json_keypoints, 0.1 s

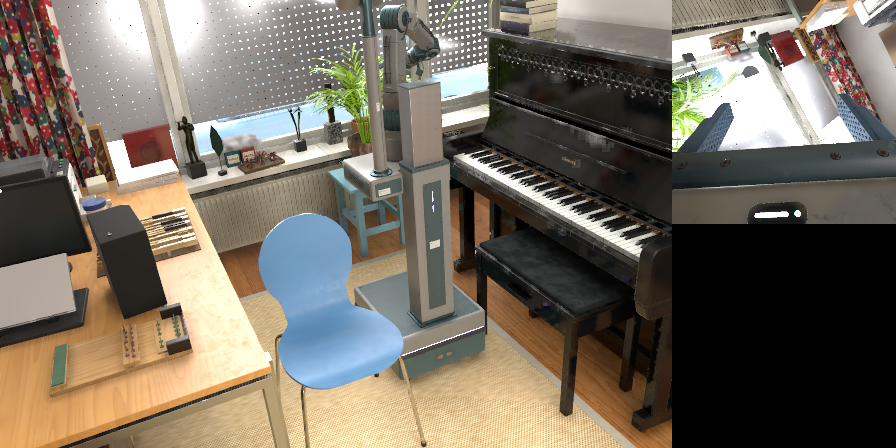R 403 -136 472, 64 66 -39, -51 75 42, 110. Base. Camera -2046 1004 1039, 85 -28 -44, -36 -93 -12
{"arm": {"points": [325.3, -215.2, 518.6, 436.0, -185.2, 444.5, 369.4, -87.6, 498.7]}, "base": [0.0, 0.0, 0.000]}

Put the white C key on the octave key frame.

{"arm": {"points": [325.5, -215.3, 518.4, 436.1, -185.3, 444.3, 369.6, -87.7, 498.5]}, "base": [50.1, 0.0, 0.000]}
